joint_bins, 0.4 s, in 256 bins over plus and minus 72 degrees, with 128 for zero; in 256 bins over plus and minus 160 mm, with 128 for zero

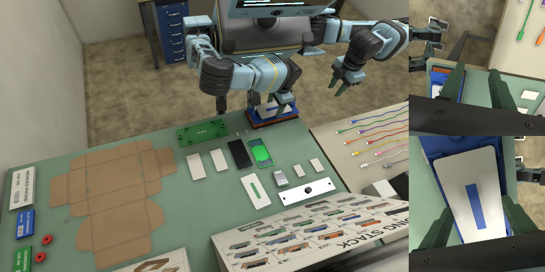R joints 141 2 -102 117 -76 71 12, 306 52 58, 0 0 -100, -99 -16 0, 70. L joints 145 65 -87 136 -65 100 -9, 338 262 172, 0 0 -100, 99 14 0, 36. Torso joints 365. Base. Camera 901 -342 867, -52 7 -85, 14 99 0

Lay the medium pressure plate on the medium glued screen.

128 128 128 128 128 128 128 198 128 128 128 128 128 128 128 84 128 128 128 128
